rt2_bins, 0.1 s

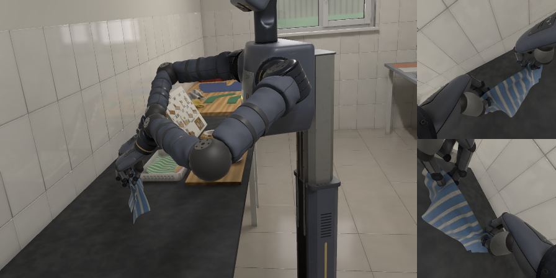R 520 -108 187, 2 -10 -99, 98 21 0, 0, tips 16 45 122, 22 57 125, 6 55 124, -10 43 56, -22 42 51. L 516 54 215, -3 -14 -99, -98 21 0, 0, tips 18 -47 121, 24 -59 126, 7 -57 125, -10 -43 56, -22 -42 51. Base. Camera 438 1222 706, -14 -94 -31, -98 17 -8

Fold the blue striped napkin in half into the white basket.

0 126 125 129 126 128 132 255 128 128 128 128 128 128 128 128 128 128 128 128 128 128 128 122 125 128 129 128 133 255 128 128 128 128 128 128 128 128 128 128 128 128 128 128 128 128 128 128
